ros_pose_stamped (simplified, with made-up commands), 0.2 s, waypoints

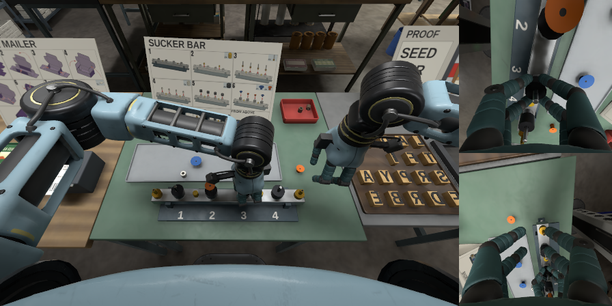R 329 -224 164, 0 -1 -100, -99 12 0, 28, tips 19 -22 131, 19 22 131, -19 22 131, -19 -22 131. L 310 -44 82, 0 0 -100, 98 19 0, 7, tips 19 12 129, 19 -12 130, -19 -10 130, -19 11 130. Base. Head 0 57. Camera 123 -3 561, 54 0 -84, 0 -100 0
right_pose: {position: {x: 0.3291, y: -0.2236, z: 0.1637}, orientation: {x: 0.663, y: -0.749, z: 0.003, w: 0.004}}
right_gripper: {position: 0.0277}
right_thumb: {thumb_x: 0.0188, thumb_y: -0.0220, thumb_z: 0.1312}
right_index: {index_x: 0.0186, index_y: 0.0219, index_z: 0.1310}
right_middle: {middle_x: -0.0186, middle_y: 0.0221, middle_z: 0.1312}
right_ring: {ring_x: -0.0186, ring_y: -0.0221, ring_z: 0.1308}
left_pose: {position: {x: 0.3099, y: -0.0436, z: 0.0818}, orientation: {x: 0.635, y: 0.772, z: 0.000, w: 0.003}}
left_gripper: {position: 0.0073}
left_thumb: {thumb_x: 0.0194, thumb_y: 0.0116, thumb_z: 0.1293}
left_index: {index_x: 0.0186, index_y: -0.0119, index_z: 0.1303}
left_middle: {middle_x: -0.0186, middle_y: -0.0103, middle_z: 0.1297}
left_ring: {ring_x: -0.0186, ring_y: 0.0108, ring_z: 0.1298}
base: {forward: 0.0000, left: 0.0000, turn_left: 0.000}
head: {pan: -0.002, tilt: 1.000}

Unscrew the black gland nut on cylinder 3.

right_pose: {position: {x: 0.3290, y: -0.2232, z: 0.1638}, orientation: {x: 0.663, y: -0.749, z: 0.003, w: 0.004}}
right_gripper: {position: 0.0274}
right_thumb: {thumb_x: 0.0188, thumb_y: -0.0216, thumb_z: 0.1316}
right_index: {index_x: 0.0186, index_y: 0.0222, index_z: 0.1306}
right_middle: {middle_x: -0.0186, middle_y: 0.0217, middle_z: 0.1316}
right_ring: {ring_x: -0.0186, ring_y: -0.0225, ring_z: 0.1309}
left_pose: {position: {x: 0.3097, y: -0.0424, z: 0.0821}, orientation: {x: 0.345, y: 0.938, z: 0.001, w: 0.003}}
left_gripper: {position: 0.0000}
left_thumb: {thumb_x: 0.0189, thumb_y: 0.0101, thumb_z: 0.1288}
left_index: {index_x: 0.0186, index_y: -0.0079, index_z: 0.1288}
left_middle: {middle_x: -0.0186, middle_y: -0.0068, middle_z: 0.1282}
left_ring: {ring_x: -0.0186, ring_y: 0.0083, ring_z: 0.1283}
base: {forward: 0.0000, left: 0.0001, turn_left: 0.000}
head: {pan: -0.004, tilt: 1.000}
